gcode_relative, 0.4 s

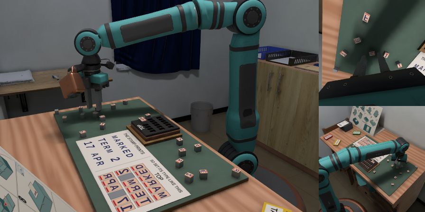R 503 -378 56, 0 0 -100, -19 98 0, 31. Camera 1077 360 404, -74 -57 -36, -61 79 0

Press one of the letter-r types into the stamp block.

G91 G1 X-0.3 Y0.6 Z-15.9
